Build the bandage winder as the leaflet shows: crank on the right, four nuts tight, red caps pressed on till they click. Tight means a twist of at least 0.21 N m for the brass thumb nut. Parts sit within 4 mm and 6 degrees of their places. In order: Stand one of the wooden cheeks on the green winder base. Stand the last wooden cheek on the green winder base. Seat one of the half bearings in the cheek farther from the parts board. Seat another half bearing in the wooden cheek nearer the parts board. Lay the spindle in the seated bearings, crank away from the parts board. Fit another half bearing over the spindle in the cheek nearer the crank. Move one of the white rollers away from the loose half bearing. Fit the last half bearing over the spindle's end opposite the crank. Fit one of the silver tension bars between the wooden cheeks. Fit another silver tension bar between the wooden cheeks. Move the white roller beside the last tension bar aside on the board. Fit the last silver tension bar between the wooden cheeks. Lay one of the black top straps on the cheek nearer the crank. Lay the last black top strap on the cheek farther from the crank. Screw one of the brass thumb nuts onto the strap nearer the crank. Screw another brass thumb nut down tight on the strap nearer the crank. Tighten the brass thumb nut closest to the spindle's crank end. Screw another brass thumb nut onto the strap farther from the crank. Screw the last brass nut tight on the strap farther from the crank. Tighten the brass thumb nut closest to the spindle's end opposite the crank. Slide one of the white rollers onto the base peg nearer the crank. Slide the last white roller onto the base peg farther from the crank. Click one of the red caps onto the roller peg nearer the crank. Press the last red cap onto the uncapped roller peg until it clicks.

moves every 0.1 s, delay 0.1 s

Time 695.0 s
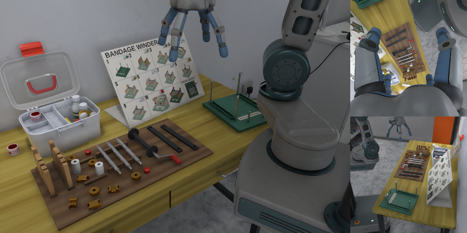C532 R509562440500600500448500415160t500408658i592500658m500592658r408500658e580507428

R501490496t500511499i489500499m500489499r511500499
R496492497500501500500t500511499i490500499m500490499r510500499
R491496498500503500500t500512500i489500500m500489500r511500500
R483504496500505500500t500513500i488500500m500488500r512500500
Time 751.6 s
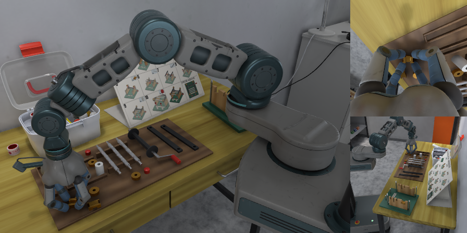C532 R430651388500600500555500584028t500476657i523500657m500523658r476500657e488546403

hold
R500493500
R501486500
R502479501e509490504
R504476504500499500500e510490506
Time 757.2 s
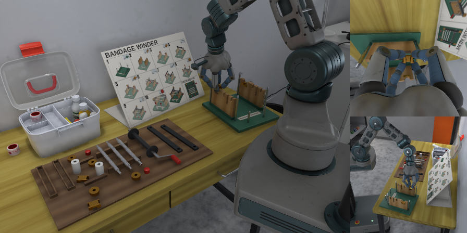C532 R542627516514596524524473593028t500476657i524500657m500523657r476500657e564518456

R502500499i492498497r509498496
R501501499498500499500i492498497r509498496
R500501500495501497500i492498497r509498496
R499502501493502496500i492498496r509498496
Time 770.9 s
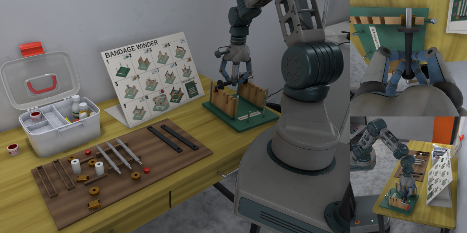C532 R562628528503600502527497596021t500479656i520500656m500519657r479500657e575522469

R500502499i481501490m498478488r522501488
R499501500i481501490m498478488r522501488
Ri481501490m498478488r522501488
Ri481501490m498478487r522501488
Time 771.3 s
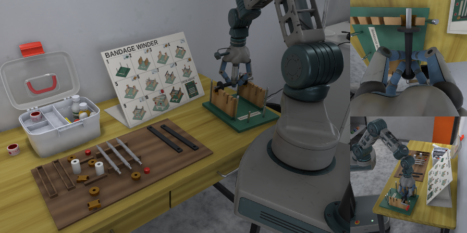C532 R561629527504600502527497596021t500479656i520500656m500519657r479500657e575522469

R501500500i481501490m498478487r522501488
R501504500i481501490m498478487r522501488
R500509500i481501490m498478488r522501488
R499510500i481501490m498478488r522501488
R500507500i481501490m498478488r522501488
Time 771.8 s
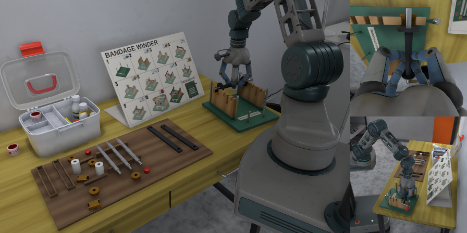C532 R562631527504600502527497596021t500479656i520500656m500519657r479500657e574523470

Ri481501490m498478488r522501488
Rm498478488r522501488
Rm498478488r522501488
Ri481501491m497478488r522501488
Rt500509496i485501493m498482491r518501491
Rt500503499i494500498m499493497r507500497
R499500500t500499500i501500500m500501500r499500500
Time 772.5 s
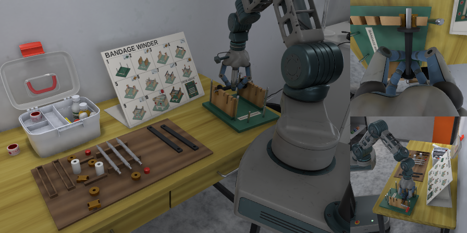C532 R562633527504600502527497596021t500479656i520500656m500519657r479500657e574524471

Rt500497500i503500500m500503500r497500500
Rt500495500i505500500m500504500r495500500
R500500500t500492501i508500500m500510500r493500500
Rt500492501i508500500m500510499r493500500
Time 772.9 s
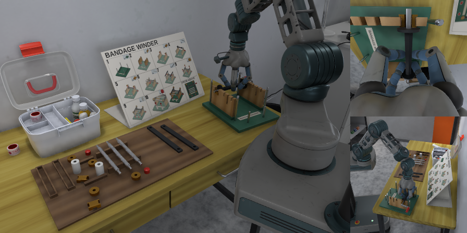C532 R561633527504600502527497596028t500475656i523500657m500523658r475500657e574524471

Rt500496501m500506500r496500500
Rt500500501i502500500
Rt500501500
hold
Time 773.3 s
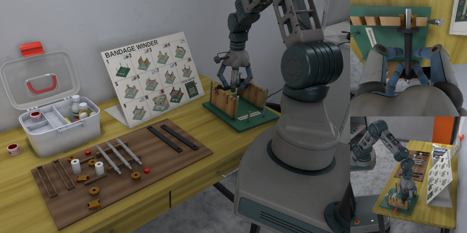C532 R561633527504600502527497596043t500469658i530500657m500531657r469500657e574524471

hold
hold
hold
hold
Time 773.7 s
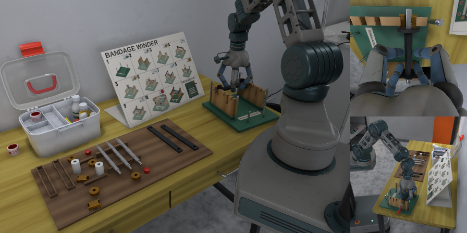C532 R561633527504600502527497596042t500469657i530500657m500531657r469500657e574524471

hold
hold
R500490500t500501499i498500499m500497499r502500499
R500479500t500504498i494500498m500492497r507500497
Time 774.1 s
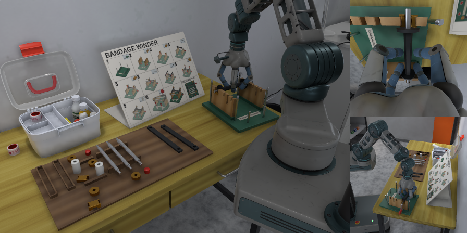C532 R561633527504600502527497596042t500469657i530500657m500531657r469500657e574524471

R500469499500498500500t500501500i499500500m500497499r502500499
R497465496500496500500t500503500i496500499m500495499r505500499
R490474487499494500500t500504499i494500498m500494498r506500498
R481487476499493500500t500498501i503500502m500504502r497500502
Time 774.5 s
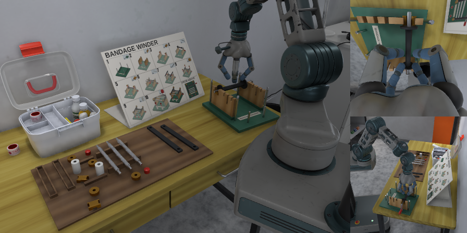C532 R561621527503600503524496597035t500472657i527500656m500526656r473500656e575519466

R472498466499492500500i505500502m500506502
R466504459499491500500e491491479
R463507455499489500500e490493480
R463508454499488500500e488493481
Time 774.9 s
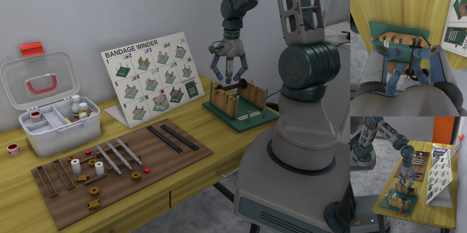C532 R550619513503600502512497599039t500470657i529500657m500529657r471500657e572514457

R462508454499487500500e486494482
R462507453499486500500e485495483
R462507453499485500500e484496485
R462508453499485500500
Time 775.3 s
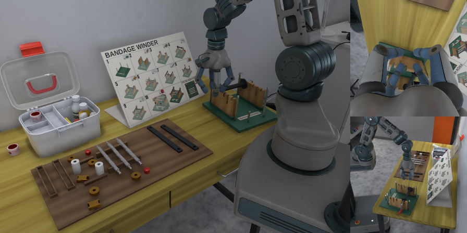C532 R534622494503600502493498600041t500470657i530500657m500530657r471500658e566511449

R462508454499485500500
R462507453498484501500
R462507453498484501500
R463508453499484500500
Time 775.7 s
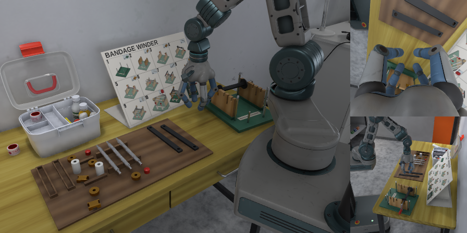C532 R517626474502600502470499595041t500470657i530500657m500530657r471500658e558510443

R462508454499484500500
R462508454499484500500
R462507454499484501500
R462507453499484501500
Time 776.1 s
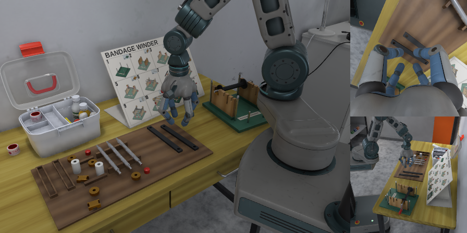C532 R500629454502600501448500585041t500470657i530500657m500530657r471500658e545511437

R462507453499484501500e469507483
R462508453500484501500e468510481
R463508453500485500500e469512480
R463507453499485500500e467511479
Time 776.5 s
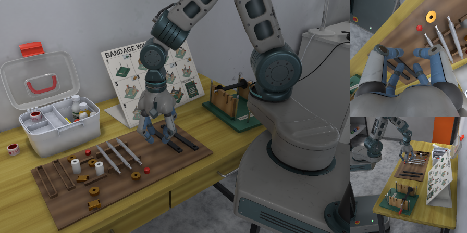C532 R484633434501600501429500571041t500470657i530500657m500530657r471500658e531514430

R462507454499486501500
R461508454499487501500
R462508453499488501500
R463507454500488501500
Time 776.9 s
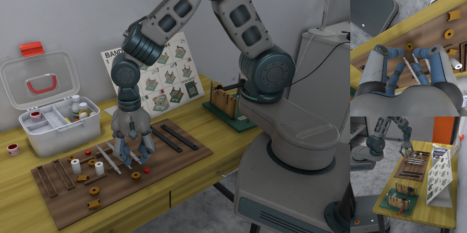C532 R467636413501600501416501554041t500470657i530500657m500530657r471500658e516519420

R464507455500489501500
R466507457500491501500
R470508464499493501500
R477509472499495501500
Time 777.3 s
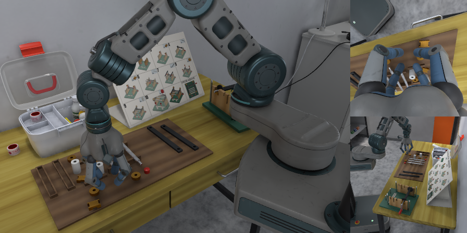C532 R452639394501600501408500540041t500470657i530500657m500530657r471500658e503526408

R486511484500497501500
R494512493
R499508499
R500503500
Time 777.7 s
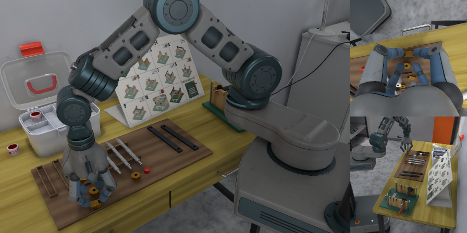C532 R445644386501600501406500535041t500470657i530500657m500530657r471500658e496531402

R500500500
hold
R500500500
R500506500500499500500
R500512500
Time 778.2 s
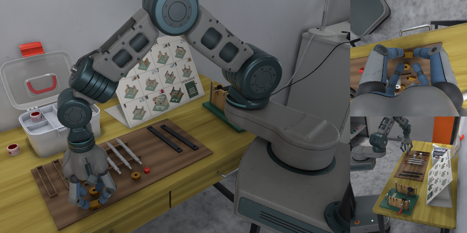C532 R445645386500600500407500536041t500470657i530500657m500530657r471500658e496531402

R500513500500499500500
R500512500
R500511500
R500510500
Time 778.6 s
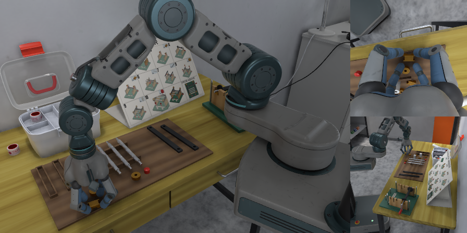C532 R445650386500600501406500534041t500470657i530500657m500530657r471500658e494534401

hold
hold
R500502500r499500500
R500500500
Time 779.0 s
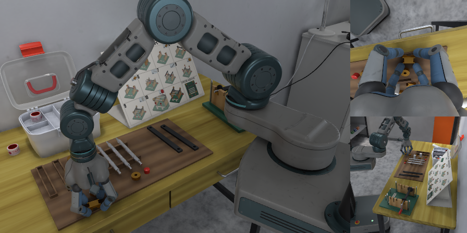C532 R444652386500600501406500534041t500470657i529500657m500530657r470500657e493535401

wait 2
Rt500505500i496500500m500496500r505500500
hold
Rt500505500i496500500m500495500
Rt500505500i496500500m500495500r505500500
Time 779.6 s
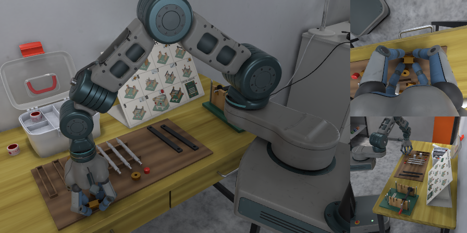C532 R444651386500600500406500534033t500474657i527500657m500527657r474500657e493535401

Rt500505500i496500500m500495500r505500500
Rt500501500i499500500m500499500r501500500
Rt500503498i495500498m500495498r505500498
Rt500506496i491500495m500490495r510500495
Ri491500496m500491496
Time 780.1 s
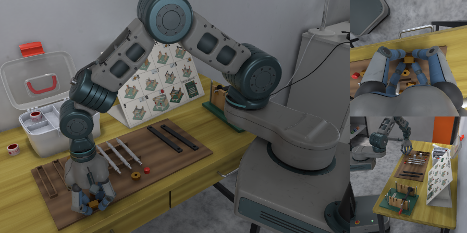C532 R444651386500600501406500534030t500476658i525500658m500525658r475500658e493535401

Rr509500496
Rt500505498
hold
Rt500503499i496500498m500495498r505500498
R500496500
R500490500e506496503
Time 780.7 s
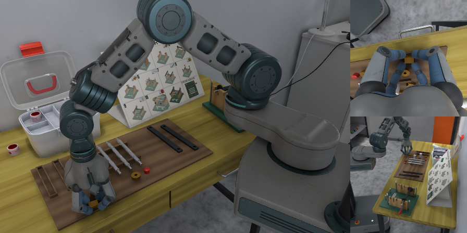C532 R444652386500600501406500534028t500477657i524500657m500524657r476500657e493535401

R502486502i495500498e509494505
R505484506499502500500
R511486512499503501500
R519490522500505501500
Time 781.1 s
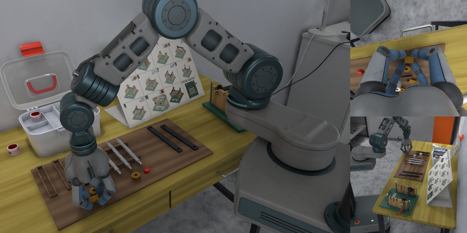C532 R446646387500600500406500535028t500477657i524500657m500524657r476500657e496532403

R528492532500507501500
R535492540500509501500
R539491545500510501500
R540491546500511502500
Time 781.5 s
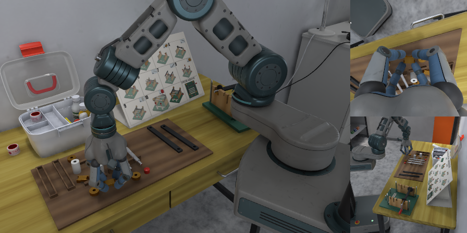C532 R457642399498600500410498544028t500477657i524500657m500524657r476500657e506525411

R540491546500512502500i494500498m500494497r507500497
R540491545499513502500i495500498r506500497
R540491546499513502500
R541491546499514502500m500495498
